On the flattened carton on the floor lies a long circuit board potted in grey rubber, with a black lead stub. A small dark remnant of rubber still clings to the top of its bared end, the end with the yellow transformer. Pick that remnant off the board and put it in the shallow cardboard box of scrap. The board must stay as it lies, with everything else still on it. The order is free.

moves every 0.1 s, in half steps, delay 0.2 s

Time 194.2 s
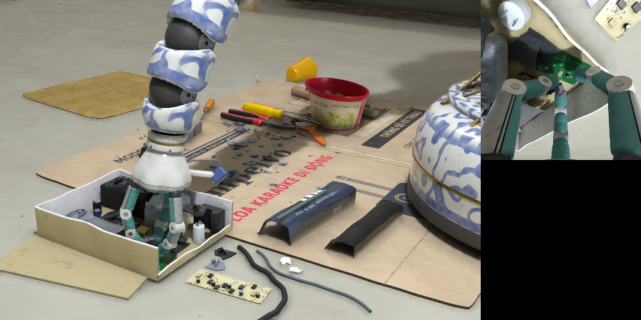C521 R467627492487599492467488406025t500489645i523513646m480511650e511512531

R502518500
R500514500
R500512500
R500510500
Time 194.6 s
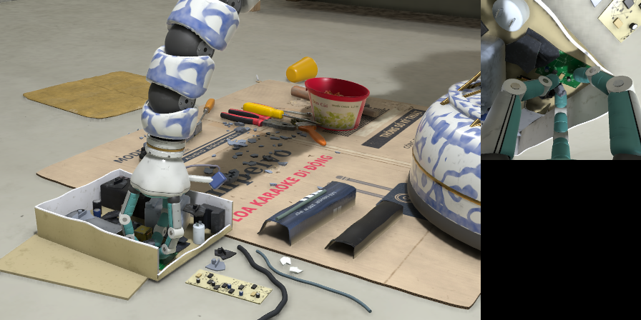C521 R467629492486599492467488406025t500489645i523513646m480511650e513515531

hold
hold
R500502500t500491504
Rt500486505
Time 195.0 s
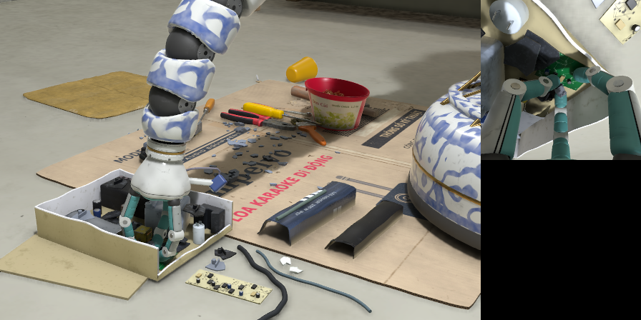C521 R467630492486599492467488406024t500490644i523513646m480512650e514516530

Rt500484506
Rt500485505
Rt500489504
R501510504t500493504
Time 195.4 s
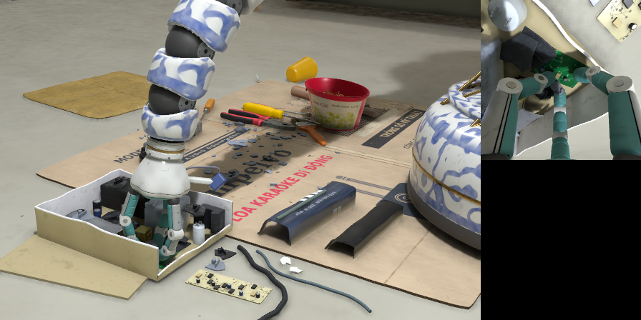C521 R467629492486599492467487406027t500482647i523513646m483508649e514516530

Rt500495503m502496498
Rt500489503m496502499
Rt500488502
Rt500491500m496502499
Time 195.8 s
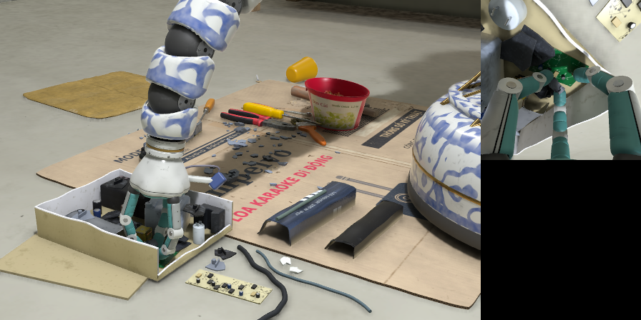C521 R467629492486599492467488406028t500480648i523513646m483508648e514516530

Rm495503500
Rt500490501m495503501
Rt500489503m498501501
Rt500490504
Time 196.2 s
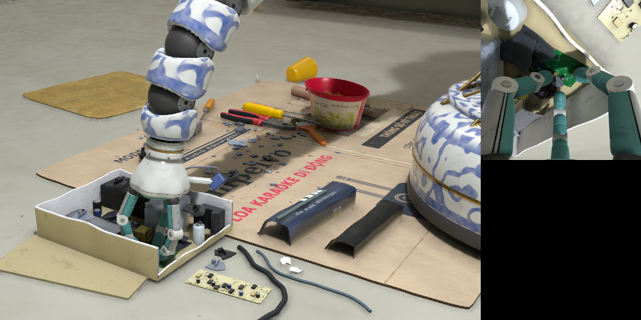C521 R467629492486599492467488406033t500479646i523513646m478511647e514516530

Rt500496504
Rt500500503
Rt500502503
hold
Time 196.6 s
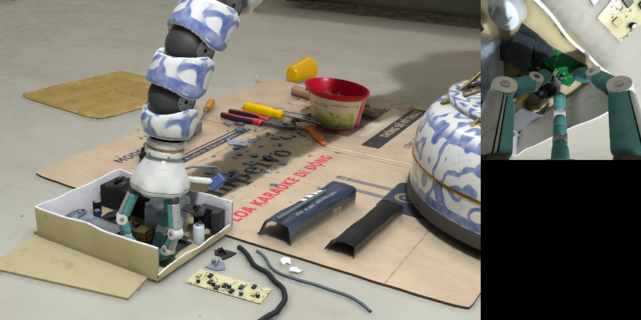C521 R467629492486599492467488406034t500478647i523513646m477511648e514516530

Rt500499502
R500512500t500495502
Rt500492501
Rt500492500
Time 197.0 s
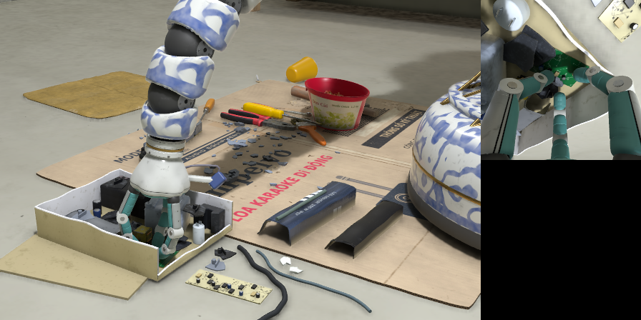C521 R467629492487599492467488406031t500481648i523513646m477511648e514515530

Rt500494499
Rt500492500
Rt500491501
Rt500491503
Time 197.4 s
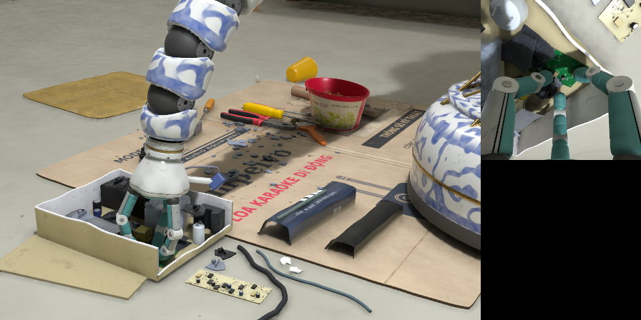C521 R467629492486599492467488406032t500480646i523513646m477511648e514516530

Rt500497503
Rt500503502
Rt500506501
R500506502t500507500
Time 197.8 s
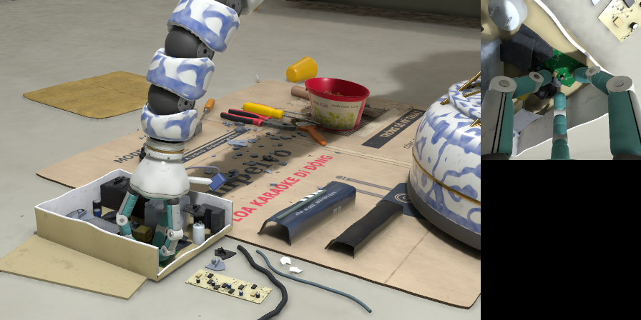C521 R467629492486599492467488406033t500478646i523513646m477511648e514516530

R500502500t500505501
R500490500t500498502
R500476500t500489504
R500458500t500490502m500501500
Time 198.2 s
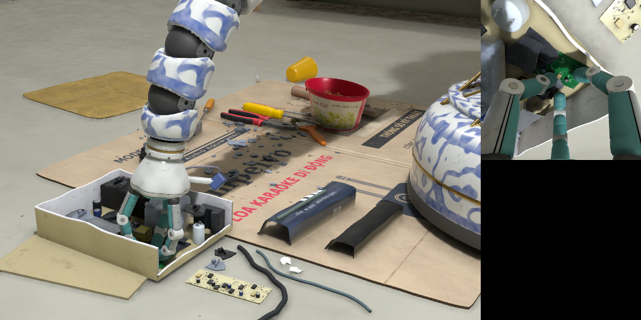C521 R467629492486599492467488406028t500486646i523513646m477511648e514516530

R502442498t500497500
R498428500t500503498m500502499
R498422500t500504498e472412512
R500430502
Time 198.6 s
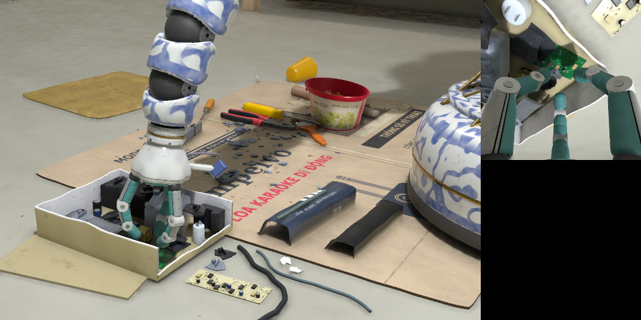C521 R467622492486599492467487407034t500477649i523513646m477512648e510508532

R501444504
R501464504
R498480502
hold
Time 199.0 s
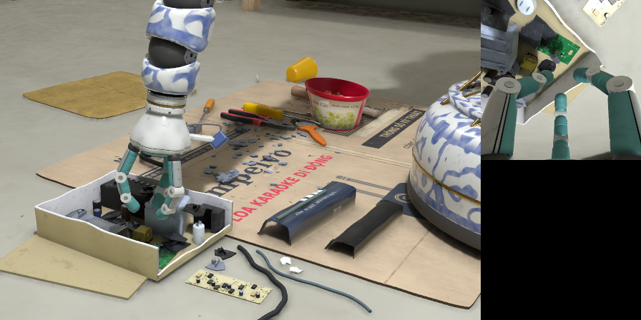C521 R467611492486599492467487406032t500480647i523513646m478513647e506495533

hold
hold
hold
hold
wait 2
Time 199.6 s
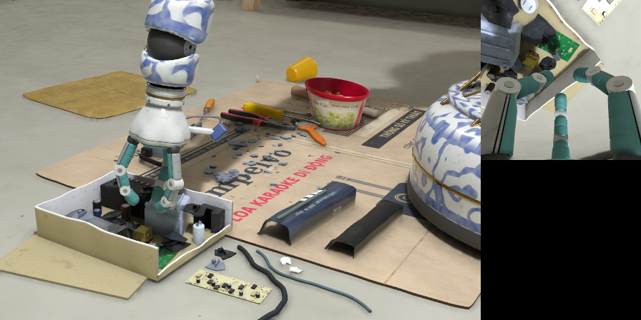C521 R467609492486599492467488407032t500480647i523513646m477513647e505492534

hold
hold
hold
hold
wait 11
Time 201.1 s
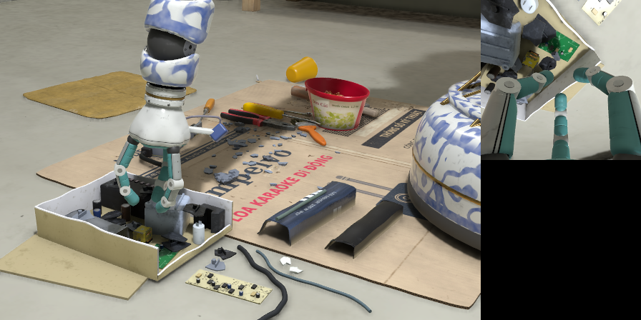C521 R467609492486599492467488406032t500480647i523513646m477513647e505492534

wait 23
R498500517t500486500i505503501m494504500
R496498536502498500500t500474500i516509501m483510500
R492496563504494499500t500465499i525515500m474515499
R493494586504492499500t500472499i524514499m476514499
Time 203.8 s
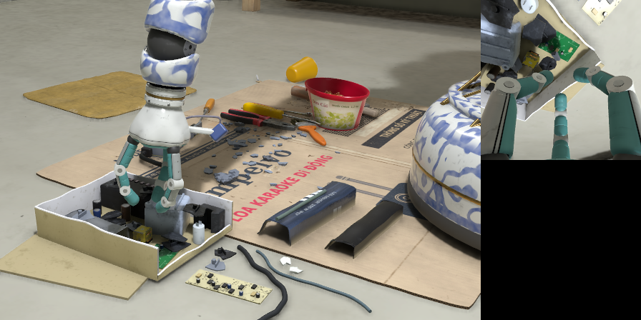C521 R467609492486599492467487406035t500478647i524514646m477514647e505491534

R490492609504490499500i516509499
R484490631506488499500
R489494642506488499500
R487494642506486499500i501501500e481466590
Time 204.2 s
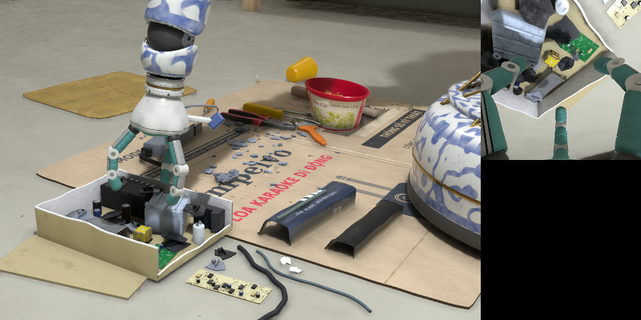C521 R466607508486599493471490405100t500441646i550529647m450529646e500484544

R488496646508486498500e486474595
R485496645506486499500e485482596
R487500644506488499500e486482593
R488502646506488499500e486486595
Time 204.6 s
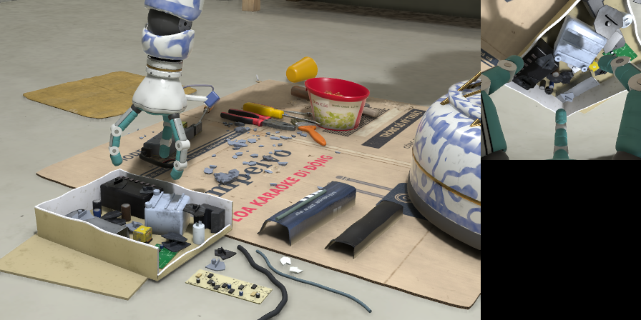C521 R464606528487599496478493403103t500440646i552530647m448530646e498480555

R486502647508488498500e489490597
R485504645508486498500
R487506644508486500500
R487510644506486501500
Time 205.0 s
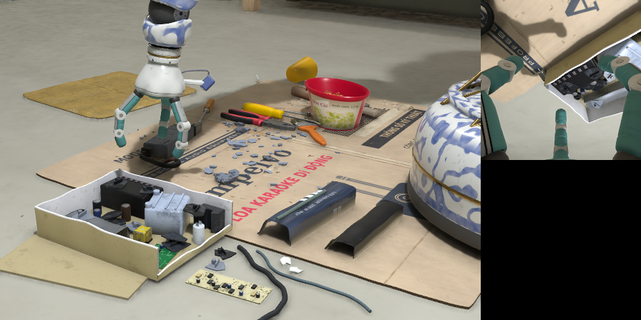C521 R461606552488599498485496401103t500440646i552530647m448530646e496477571

R487512644506488501500
R487518644506488499500
R489522644506488499500
R488526640506486499500
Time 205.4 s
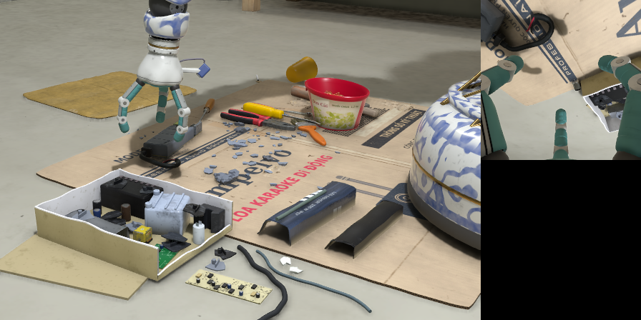C521 R459606575487599501493500400103t500440646i552530647m448530646e494477587

R487530634506486501500
R488532621506488501500
R490536603506490501500e526548578
R494540585506492501500
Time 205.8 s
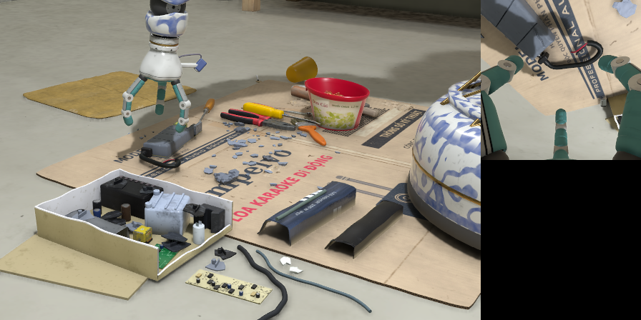C521 R457610598488599502500502400103t500440646i552530647m448530646e494481604

R496540564504494499500
R491536551504494501500
R496534536
R500532520
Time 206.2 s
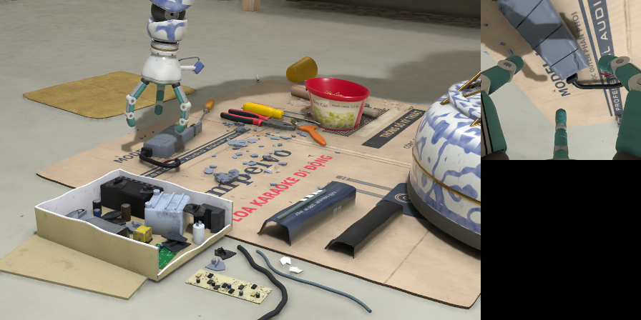C521 R456616613488599505506505400103t500440646i552530647m448530646e498489616

R499520515
hold
hold
R500504500
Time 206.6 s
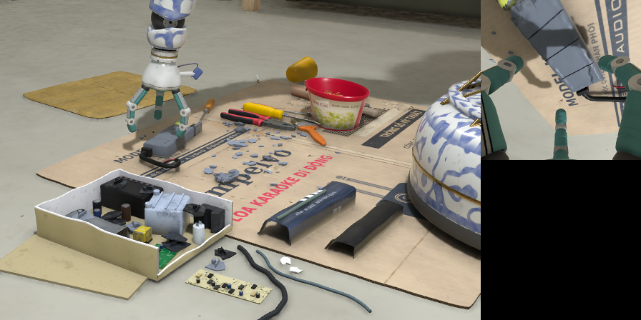C521 R455621618488599506507506400103t500440646i552530647m448530646e500495619

hold
hold
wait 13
R500510500
R502518500
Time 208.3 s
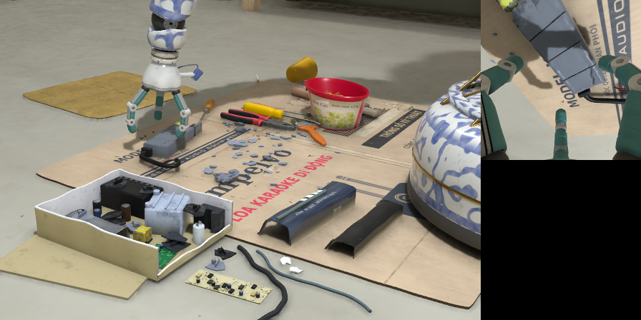C521 R455621619487599506507507400103t500440646i552530647m448530646e500496618

R502526498500498500500
R502532498
R500532500
R498528502
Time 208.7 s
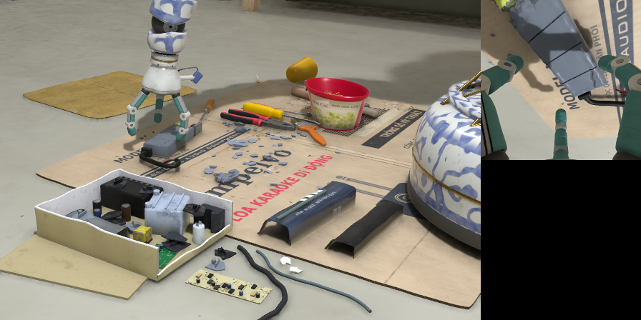C521 R455623618487599506508507401103t500440646i552530647m448530646e500498618

R493520506
R489512507
R489508507
R490506508
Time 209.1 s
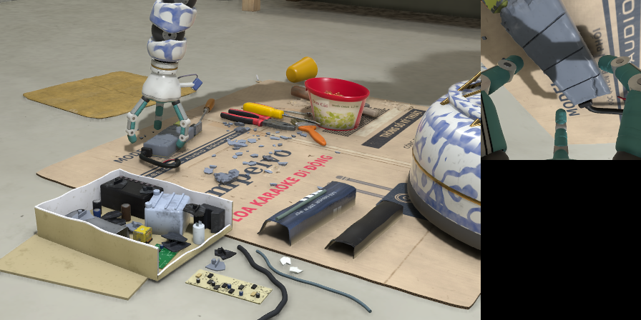C521 R455627619487599506508507401103t500440646i552530647m448530646e502503618

R488506511
R488506511
R486504511i496497501
R488504511i494495501
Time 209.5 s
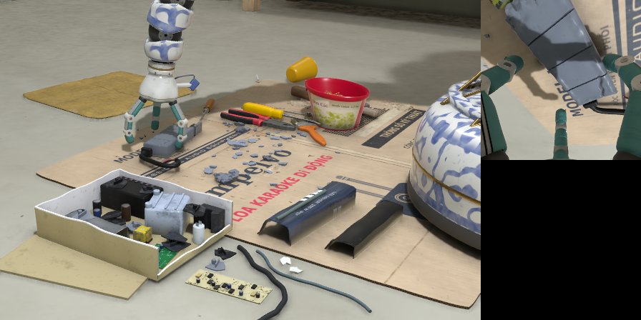C521 R453627620488599505508506401107t500440646i556533646m448530646e503506618

R488504511i492493501
R490504508i493495501
R491502506i499499500
Ri501501500
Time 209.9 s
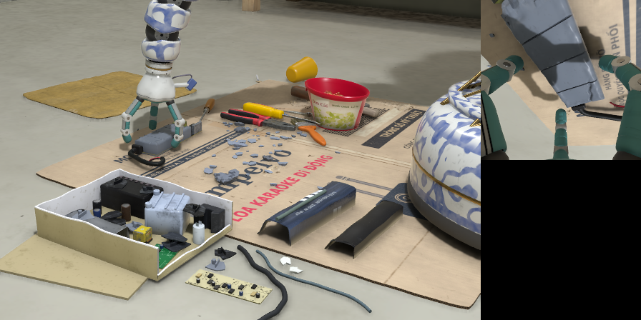C521 R451628622488599505508506401103t500440646i551529646m448530646e504508618

hold
hold
Ri501501500
hold
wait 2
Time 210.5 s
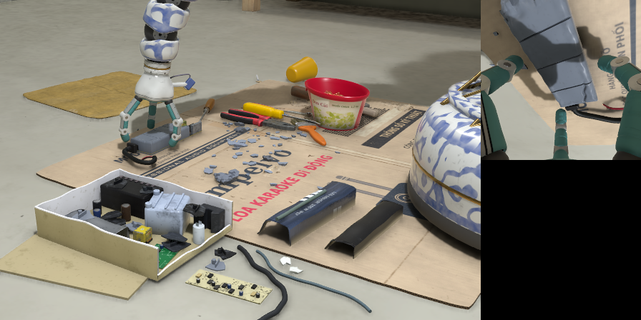C521 R451627622487599506508507401103t500440646i552530646m448530646e504509617

hold
hold
hold
hold
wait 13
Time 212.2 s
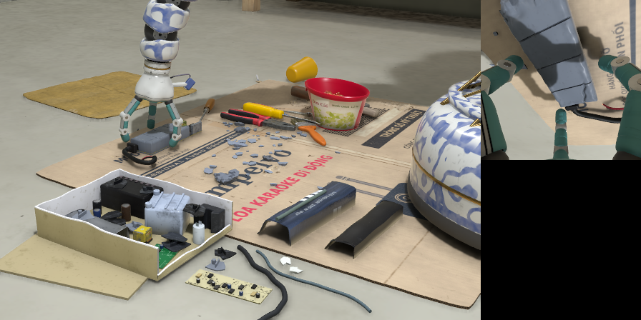C521 R451627622487599506508507401103t500440646i552530646m448530646e504509617

hold
hold
hold
hold
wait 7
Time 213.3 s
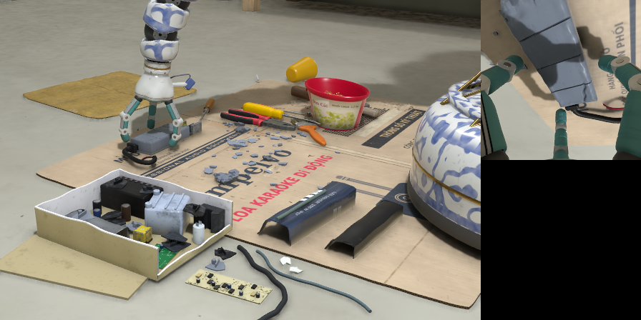C521 R451627622487599506508507401103t500440646i552530646m448530646e504509617

hold
hold
hold
hold
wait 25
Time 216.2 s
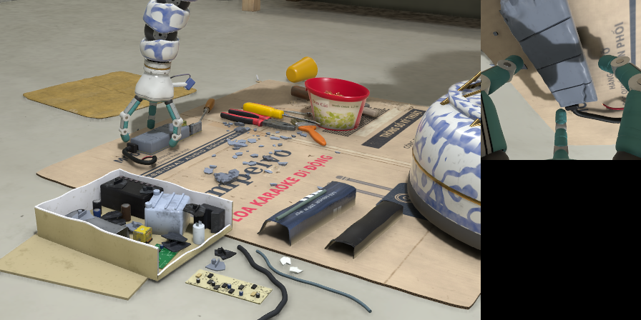C521 R451627622487599506508507401103t500440646i552530646m448530646e504509617

hold
hold
hold
hold
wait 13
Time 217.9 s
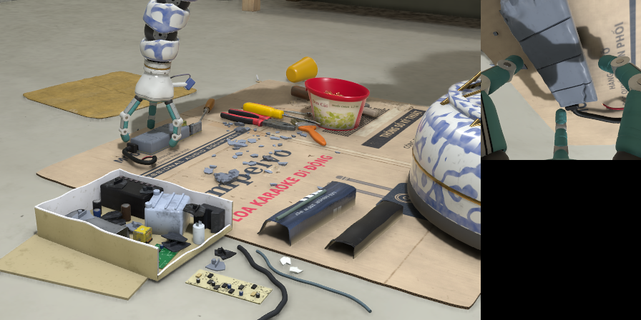C521 R451627622487599506508507401103t500440646i552530646m448530646e504509617

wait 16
R500502500
Re498496502
Re494492508
Re488490511
R498502500e485486514
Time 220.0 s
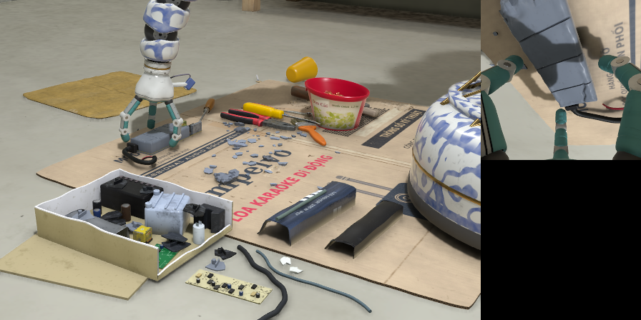C521 R451627622487599506508507401103t500440646i552530646m448530646e504508617

Re483486514
Re486488511
Re488490509
Re490492508
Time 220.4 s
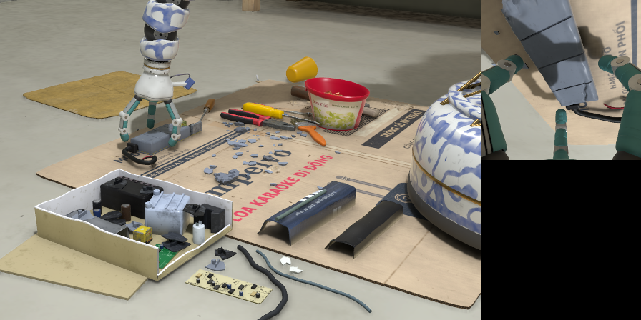C521 R450627622487599506508507401103t500440646i552530646m448530646e502507619

R502504502
hold
hold
hold
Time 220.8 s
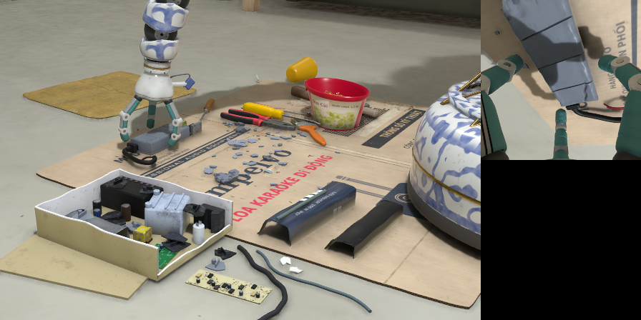C521 R450627622487599506508507401103t500440646i552530646m448530646e500505620

hold
hold
hold
hold
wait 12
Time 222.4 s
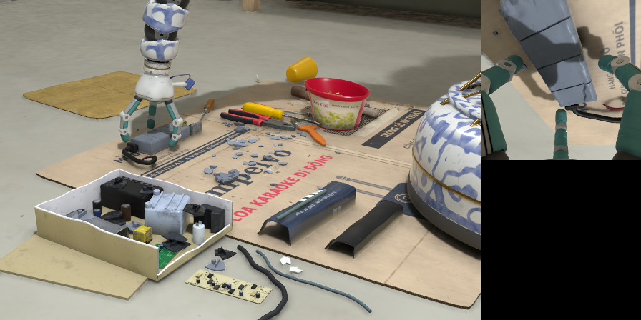C521 R451627622487599506508507401103t500440646i552530646m448530646e500505620

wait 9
R501504504500502498500
R500506508499504496500
R501508514497506495500
R504508518496508493500
R507508523496510493500
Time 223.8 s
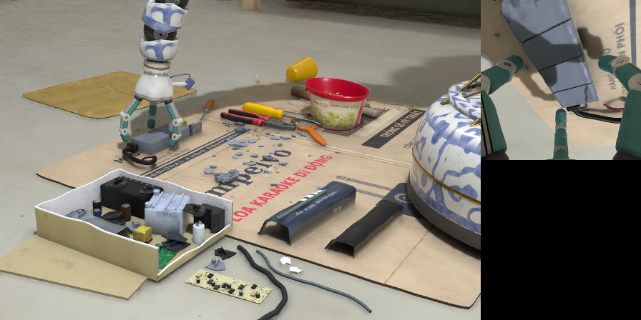C521 R451628623488599506507506400103t500440646i552530646m448530646e500506621

R510508524496512491500
R512508524496512491500
R513510520496510491500
R511508514496508493500
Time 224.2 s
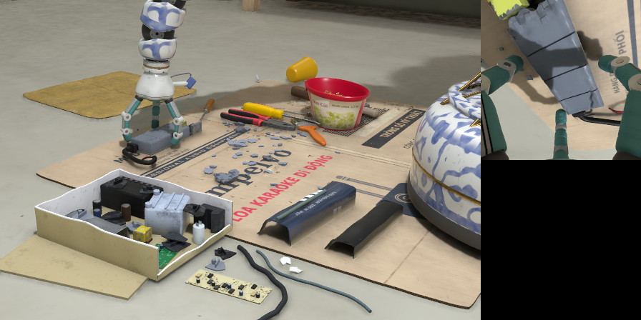C521 R452629626493600504501504400104t500440646i552530646m448530646e501509622

R508508510
hold
hold
hold
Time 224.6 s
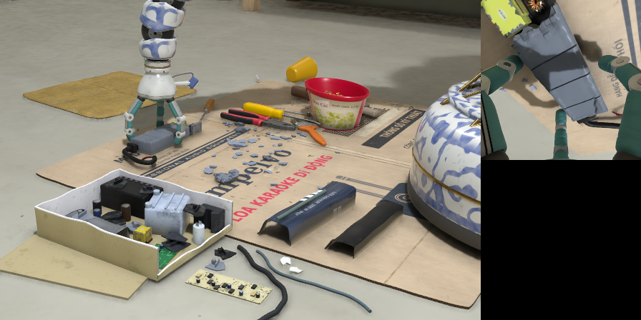C521 R454630629497600502497502400104t500440646i552530646m448530646e503513624

hold
hold
hold
hold
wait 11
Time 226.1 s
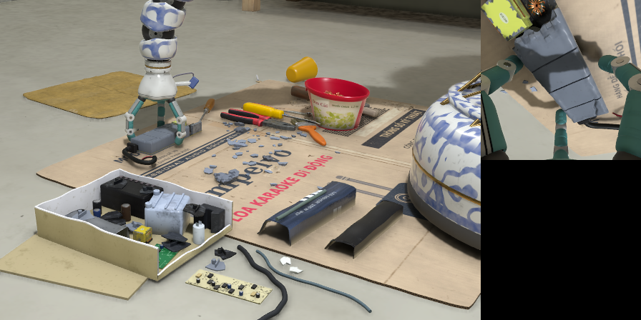C521 R454630629497600502497502400104t500440646i552530646m448530646e503513624

hold
hold
hold
hold
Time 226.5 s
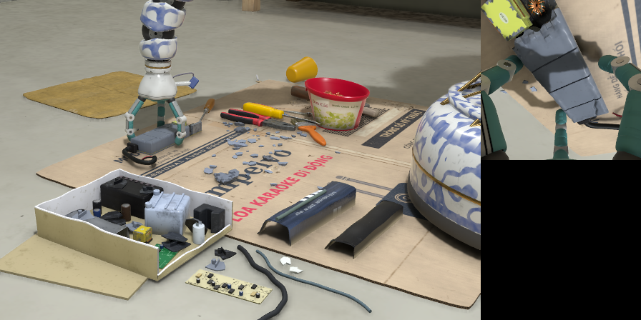C521 R454630629497600502497502400104t500440646i552530646m448530646e503513624

hold
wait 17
Rt500508500i494496500m507496500
Rt500512500i489494500m511493500
Rt500511500
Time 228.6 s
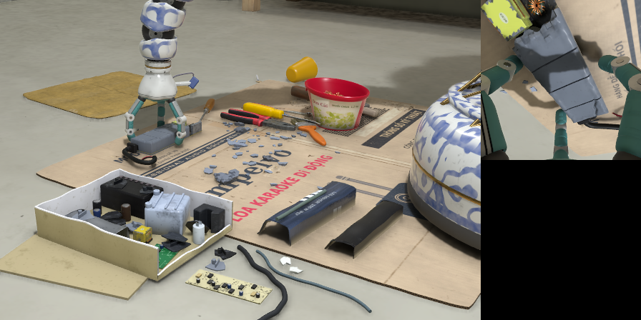C521 R454630629497600502497502400104t500440646i552530646m448530646e503513624

Rt500499500i497498500m503498500
Rt500504500i493496500m508496500
Rt500511499i485491498m516491498
Rt500515498i481489496m520489496
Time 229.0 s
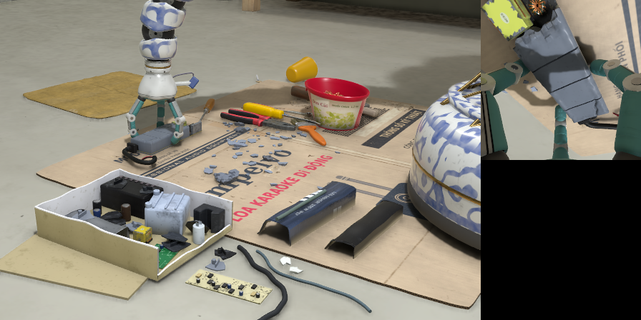C521 R454630629497600502497502400083t500449647i542525646m457524646e503513624

Rt500517497i479488495m522489495
Rt500501500i501500500m497506501
Rm494508501
Rt500499501m493510501
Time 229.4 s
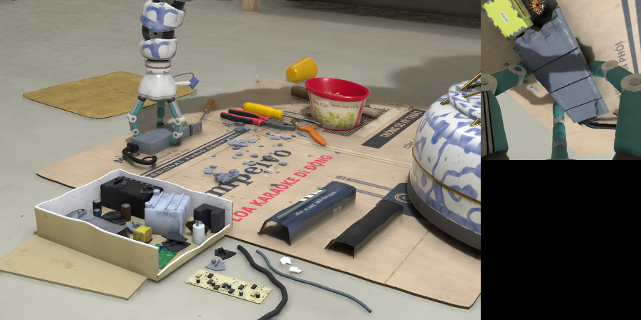C521 R454630629497600502497502400072t500454646i540524646m463517645e503513624

Rm496509500
Rm498506500
R502502500500498498500t500502500i498498500m502501500
R503502497500496498500t500507499i491495499m510493499
